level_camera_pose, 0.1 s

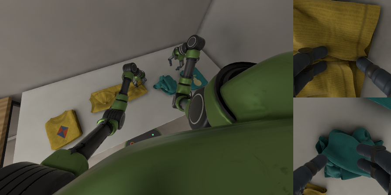R 219 592 553, 0 100 0, 80 0 -59, 40, tips 0 -29 145, 12 28 147, -12 28 147. L -61 744 483, -5 100 -3, 91 6 40, 39, tips 0 29 145, 12 -28 147, -12 -28 146. Base. Camera 764, 0 90 43, 100 0 0
R555648388500600500580500441040t500500500i500500500m500500500 L485686371495600497591506540039t500500500i500500500m500500500 B500500500

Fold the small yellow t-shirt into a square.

Ri500501500 L484686370494600497591507540032t500496500i500505500m500504500
